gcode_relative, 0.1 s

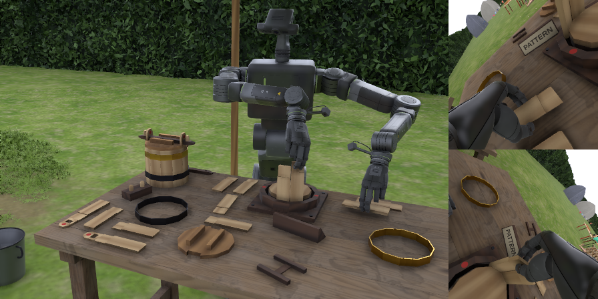R 604 92 171, 5 -13 -99, 97 25 2, 4, tips 15 37 125, 24 55 125, 6 56 125, -10 43 56, -22 42 51. L 565 328 29, 0 0 -100, -94 33 0, 38, tips 15 -19 124, 23 -73 125, 6 -73 126, -10 -40 61, -21 -40 55. Base. Camera 1918 85 638, -94 -17 -31, -18 98 0

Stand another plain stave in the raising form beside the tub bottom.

T1 G91 G1 X-1.1 Y-0.1 Z-0.4 A0.3 B-0.1 C-0.1 S0.0
T2 G91 G1 X-0.5 Y-0.2 Z4.9 A0.0 B0.0 C0.0 S24.0
T2 M100 (ring) 0.0 0.0 -1.1
T2 M100 (little) -0.4 0.2 -1.4
